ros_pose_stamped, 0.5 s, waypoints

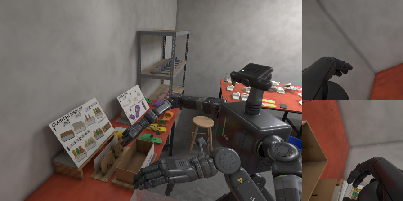R 597 -243 218, 65 -21 -73, 49 85 19, 26, tips 15 26 125, 24 67 125, 6 67 126, -10 40 66, -21 39 60. L 533 255 424, 57 -6 -82, -82 9 -57, 96, tips 15 12 123, 21 -106 124, 4 -106 125, -13 -107 122, -28 -104 102. Base. Camera 619 619 867, -19 -90 -40, -98 20 2
right_pose: {position: {x: 0.5966, y: -0.2428, z: 0.2178}, orientation: {x: 0.275, y: 0.890, z: -0.005, w: 0.364}}
right_gripper: {position: 0.0260}
right_thumb: {thumb_x: 0.0152, thumb_y: 0.0263, thumb_z: 0.1246}
right_index: {index_x: 0.0235, index_y: 0.0673, index_z: 0.1252}
right_middle: {middle_x: 0.0061, middle_y: 0.0673, middle_z: 0.1256}
right_ring: {ring_x: -0.0098, ring_y: 0.0405, ring_z: 0.0661}
right_little: {little_x: -0.0215, little_y: 0.0391, little_z: 0.0600}
left_pose: {position: {x: 0.5329, y: 0.2552, z: 0.4244}, orientation: {x: -0.638, y: 0.709, z: -0.222, w: 0.201}}
left_gripper: {position: 0.0960}
left_thumb: {thumb_x: 0.0151, thumb_y: 0.0120, thumb_z: 0.1231}
left_index: {index_x: 0.0211, index_y: -0.1057, index_z: 0.1242}
left_middle: {middle_x: 0.0040, middle_y: -0.1062, middle_z: 0.1253}
left_ring: {ring_x: -0.0125, ring_y: -0.1069, ring_z: 0.1215}
left_little: {little_x: -0.0281, little_y: -0.1044, little_z: 0.1022}
base: {forward: 0.0000, left: 0.0000, turn_left: 0.000}

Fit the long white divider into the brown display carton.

right_pose: {position: {x: 0.6277, y: -0.2680, z: 0.2009}, orientation: {x: 0.470, y: 0.868, z: -0.002, w: 0.158}}
right_gripper: {position: 0.0258}
right_thumb: {thumb_x: 0.0153, thumb_y: 0.0263, thumb_z: 0.1246}
right_index: {index_x: 0.0233, index_y: 0.0669, index_z: 0.1259}
right_middle: {middle_x: 0.0061, middle_y: 0.0675, middle_z: 0.1257}
right_little: {little_x: -0.0213, little_y: 0.0391, little_z: 0.0602}
left_pose: {position: {x: 0.5330, y: 0.2553, z: 0.4248}, orientation: {x: -0.638, y: 0.709, z: -0.222, w: 0.201}}
base: {forward: 0.0000, left: 0.0001, turn_left: 0.000}
